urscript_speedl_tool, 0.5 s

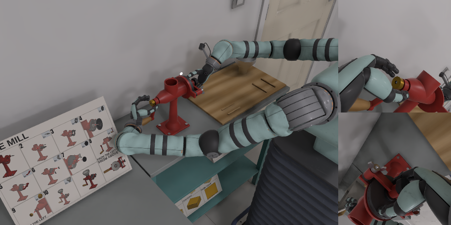R 83 764 1035, -78 1 -63, 0 100 0, 50, tips 13 5 105, 20 66 106, 5 69 105. L -64 767 915, 77 -1 63, 63 10 -77, 42, tips 13 -12 104, 20 -66 105, 6 -67 105. Base. Camera 1779, 0 67 75, 100 0 0

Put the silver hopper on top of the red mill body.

speedl(in_tool([0.000, -0.001, -0.084, -0.01, -0.01, -0.02]), a=5) # right
rq_move(98) # right
set_thumb([-0.002, -0.001, 0.000]) # right
set_index([0.000, 0.002, 0.000]) # right
set_middle([0.000, -0.002, 0.003]) # right
speedl(in_tool([0.000, 0.002, -0.009, 0.00, -0.01, 0.01]), a=5) # left
rq_move(123) # left
set_thumb([0.000, 0.000, 0.000]) # left
set_index([0.000, 0.000, 0.000]) # left
set_middle([0.000, 0.000, 0.000]) # left
set_base([0.000, 0.000, 0.000])
